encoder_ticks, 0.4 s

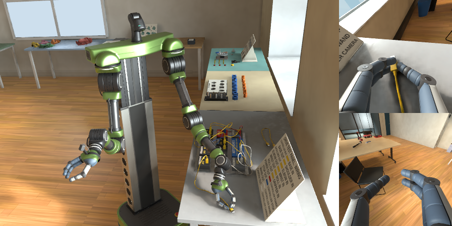R joints 38 7 128 0 -63 100, 464 -632 348, 16 -93 -34, -98 -20 8, 25, tips 0 -21 146, 12 20 147, -12 20 147. L joints -9 30 45 51 -53 20, 772 38 10, 81 -18 -56, -42 -85 -33, 5, tips 0 11 143, 12 -7 144, -12 -15 146. Torso joints 671. Base. Camera 1626 -865 1147, -75 50 -43, 58 82 -6
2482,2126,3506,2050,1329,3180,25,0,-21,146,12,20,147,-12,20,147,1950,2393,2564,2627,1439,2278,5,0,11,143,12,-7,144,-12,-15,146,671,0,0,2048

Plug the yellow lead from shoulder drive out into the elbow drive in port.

2482,2126,3506,2050,1329,3180,25,0,-21,146,12,20,147,-12,20,147,1949,2390,2576,2623,1434,2286,0,0,-7,134,12,3,139,-12,6,137,671,0,0,2048
